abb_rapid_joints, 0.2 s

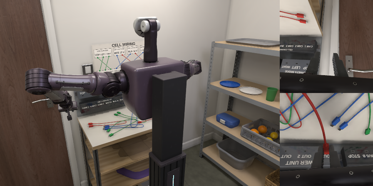R joints 74 61 -90 103 -46 -26 111, 584 -251 141, 55 9 -83, -16 99 0, 12. L joints 20 107 -53 126 -5 -12 94, 484 368 211, 75 -16 -64, 21 98 0, 29. Torso joints 786. Base. Camera -790 529 792, 82 -45 -36, -49 -87 -2
T_ROB_R: MoveAbsJ [73.8,61.2,-90.1,102.7,-45.5,-26.0,110.6], vmax, fine, tool0;
T_ROB_R: g_MoveTo 11.7;
T_ROB_L: MoveAbsJ [20.5,106.7,-52.8,126.1,-5.3,-12.3,94.3], vmax, fine, tool0;
T_ROB_L: g_MoveTo 28.5;
Set_torso [786.3];
Set_base [0.0,0.0,0.0];

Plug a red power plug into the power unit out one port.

T_ROB_R: MoveAbsJ [72.4,53.8,-92.0,94.2,-44.5,-29.1,116.2], vmax, fine, tool0;
T_ROB_R: g_MoveTo 0.0;
T_ROB_L: MoveAbsJ [20.4,106.6,-53.0,126.0,-5.0,-12.3,94.1], vmax, fine, tool0;
Set_torso [787.6];
Set_base [0.0,0.1,0.0];
